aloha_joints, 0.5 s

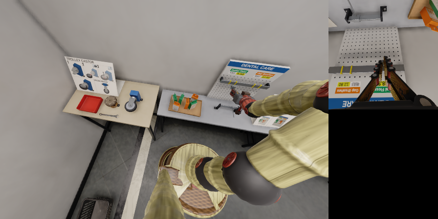R joints 30 5 23 127 -48 -34 23, 582 -188 284, 81 0 -59, -1 100 -1, 3. Torso joints 270. Base. Camera 35 203 940, 42 9 -90, 21 -98 0
[0.526, 0.079, 0.403, 2.209, -0.832, -0.586, 0.398, 0.02, 0.270, 0.000, 0.000, 0.000]

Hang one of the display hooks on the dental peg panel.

[0.489, 0.074, 0.338, 2.189, -0.898, -0.518, 0.512, 0.00, 0.270, 0.000, 0.000, 0.000]
